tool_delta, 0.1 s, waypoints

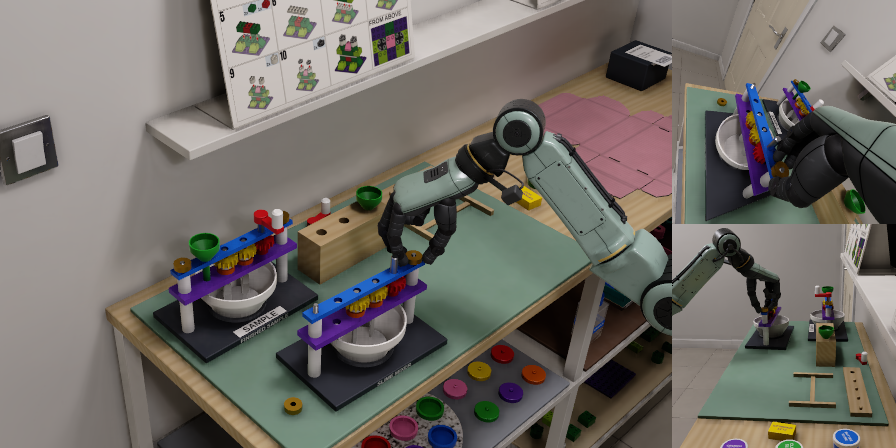R 145 834 1121, -6 100 0, -100 -6 4, 22, tips 19 33 149, 31 73 150, 8 75 150, -13 48 80. Base. Camera 1000, 1 57 82, 100 -3 0

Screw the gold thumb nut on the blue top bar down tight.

R500499501499500500482t502526492i498492496m499491495r500500496 B500500500
